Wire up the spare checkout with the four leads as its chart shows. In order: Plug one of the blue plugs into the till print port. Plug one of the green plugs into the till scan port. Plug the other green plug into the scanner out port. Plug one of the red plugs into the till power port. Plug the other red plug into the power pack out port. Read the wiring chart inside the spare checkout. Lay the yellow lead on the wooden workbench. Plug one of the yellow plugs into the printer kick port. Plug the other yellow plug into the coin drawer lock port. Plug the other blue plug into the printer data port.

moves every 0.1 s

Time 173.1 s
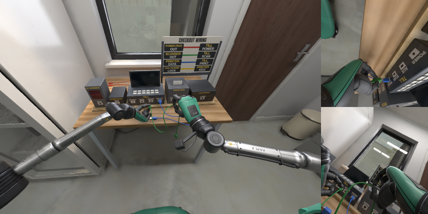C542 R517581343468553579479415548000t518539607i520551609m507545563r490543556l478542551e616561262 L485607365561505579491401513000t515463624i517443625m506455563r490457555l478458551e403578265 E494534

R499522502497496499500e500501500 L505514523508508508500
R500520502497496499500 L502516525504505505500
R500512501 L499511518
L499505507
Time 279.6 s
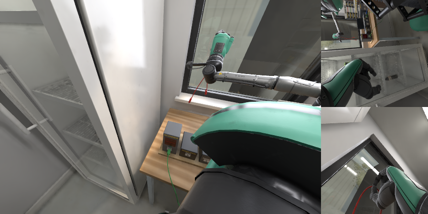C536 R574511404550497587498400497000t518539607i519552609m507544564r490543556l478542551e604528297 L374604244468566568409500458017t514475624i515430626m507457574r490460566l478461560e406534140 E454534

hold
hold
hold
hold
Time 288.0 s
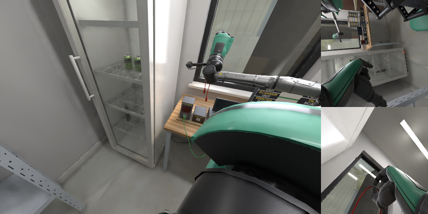C536 R574511404550496587498400497000t518539607i519552609m507544564r490543556l478542551e604528297 L374604244468566569409500458071t515512623i515394624m507457574r490460566l478461560e406534140 E454534

B490519503
B493513502
B497507501
B499502499
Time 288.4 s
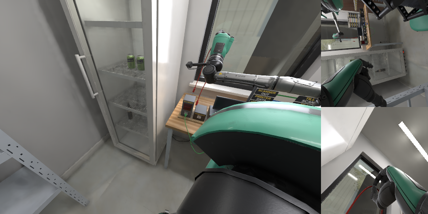C536 R574511404550496587498400497000t518539607i519552609m507544564r490543556l478542551e604528298 L374604244468565569409500458071t515512623i515394624m507457574r490460566l478461560e406535141 E454534

B500498493
B500495484
B500492475
B500489466
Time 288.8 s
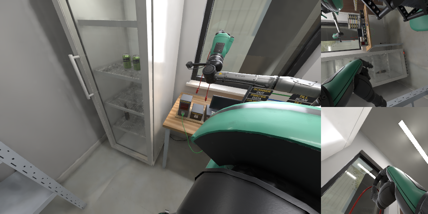C536 R574511404550497587498400497000t518539607i519552609m507544564r490543556l478542551e604528297 L374604244468566568409500458071t515512623i515394624m507457574r490460566l478461560e406534140 E454534

B499487458
B499485449
B499483442
B500480435
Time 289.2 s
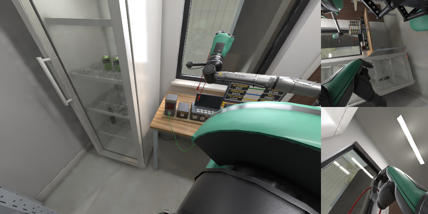C536 R574511404550497587498400497000t518539607i519552609m507544564r490543556l478542551e604527297 L374604244468566568409500458071t515512623i515394624m507457574r490460566l478461560e406534140 E454534

B499478429
B499477424
B498476419
B498474416
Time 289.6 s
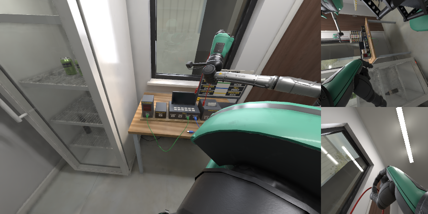C536 R574511404550497587498400497000t518539607i519552609m507544564r490543556l478542551e604527297 L374604244468566568409500458071t515512623i515394624m507457574r490460566l478461560e406534140 E454534

B498473413
B498473411
B498473409
B498473409
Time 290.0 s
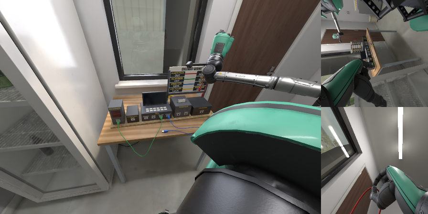C536 R574511404549497587498400497000t518539607i519552609m507544564r490543556l478542551e604527296 L374604244468566568409500458071t515512623i515394624m507457574r490460566l478461560e406534140 E454534

B498473411
B498474413
B498474416
B499476419
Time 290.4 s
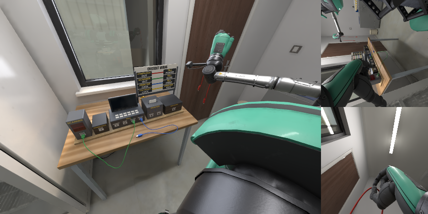C536 R574511404549497587498400497000t518539607i519552609m507544564r490543556l478542551e604527296 L374604244468566568409500458071t515512623i515394624m507457574r490460566l478461560e405534140 E454534

B499477423
B499479429
B499480435
B499482442
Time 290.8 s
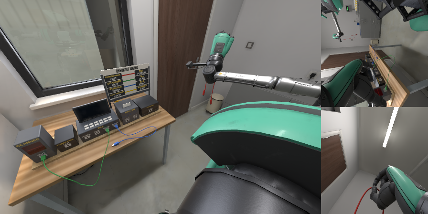C536 R574511404549497587498400497000t518539607i519552609m507544564r490543556l478542551e604527296 L374604244468566568409500458071t515512623i515394624m507457574r490460566l478461560e406534140 E454534

B499484449
B499487457
B500490465
B500492474
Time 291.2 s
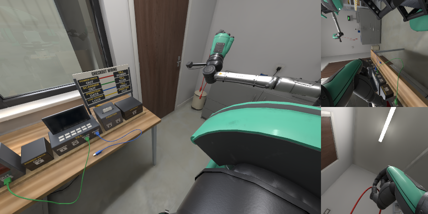C536 R574511404549497587498400497000t518539607i519552609m507544564r490543556l478542551e603527296 L374604244468566568409499458071t515512623i515394624m507457574r490460566l478461560e405534139 E454534

B500495483
hold
hold
hold
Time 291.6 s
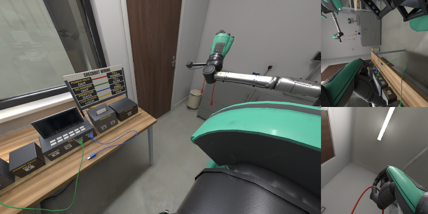C536 R574511404549497587498400497000t518539607i519552609m507544564r490543556l478542551e604527297 L374604244468566568409499458071t515512623i515394624m507457574r490460566l478461560e405534140 E454534

hold
hold
hold
hold
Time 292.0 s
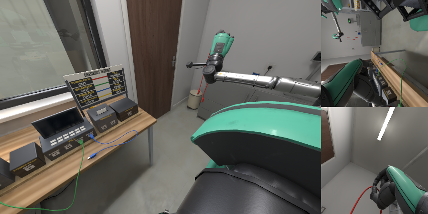C536 R574511404550497587498400497000t518539607i519552609m507544564r490543556l478542551e604527297 L374604244468566568409500458071t515512623i515394624m507457574r490460566l478461560e406534140 E454534

hold
hold
hold
hold
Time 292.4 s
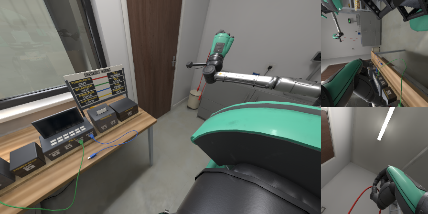C536 R574511404550497587498400497000t518539607i519552609m507544564r490543556l478542551e604527297 L374604244468566568409500458071t515512623i515394624m507457574r490460566l478461560e406534140 E454534

hold
hold
hold
hold
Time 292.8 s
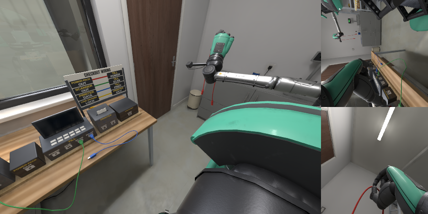C536 R574511404550497587498400497000t518539607i519552609m507544564r490543556l478542551e604527297 L374604244468566568409500458071t515512623i515394624m507457574r490460566l478461560e406534140 E454534

hold
hold
R500501500 L500501500
R500506500e499504500 L500506500e499504501
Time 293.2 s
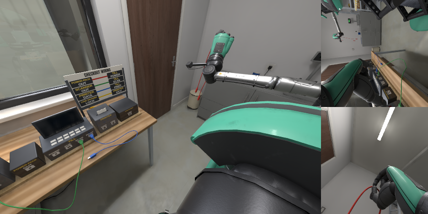C536 R574511404550497587498400497000t518539607i519552609m507544564r490543556l478542551e604527297 L374604244468566568409500458071t515512623i515394624m507457574r490460566l478461560e406535140 E454534

R499514501e498511500 L500515500e498510502
R498523501e497519500 L500524500e498517503
R498527501e497523500 L499528500e497520503
R499529501e497523500 L500530500e496520504
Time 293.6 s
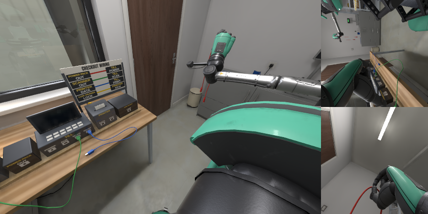C537 R575512403550497587498400497000t518539607i519552609m507544564r490543556l478542551e604526295 L375605242468566568409500458071t515512623i515394624m507457574r490460566l478461560e406532139 E454534

R500527501e497522499 L500527500500500499500e496519504
R500525500e497522499 L501524500e497517504
R501523500e498522497 L500522500e498516504
R501522500e498522497 L500523500e498515504
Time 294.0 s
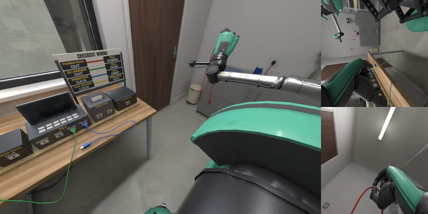C539 R578512400550497587498400497000t518539607i519552609m507544564r490543556l478542551e606524292 L378605240469566568409500458071t515512623i515394624m507457574r490460566l478461560e408529138 E454534

R501522500e498522497 L499522500e498514504
R500520499e498522496 L500519500500500501500e498512504
R501514498e498521495 L500513500e500508504
R502505498e499514495 Le501502502
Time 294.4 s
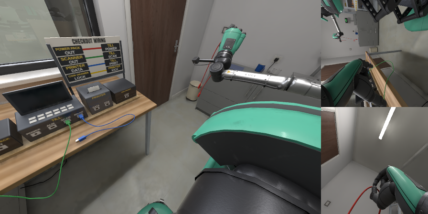C540 R581509397550497587498400497000t518539607i519552609m507544564r490543556l478542551e608522288 L381603237468566568409499458071t515512623i515394624m507457574r490460566l478461560e410523137 E454534

L501500500
hold
hold
hold
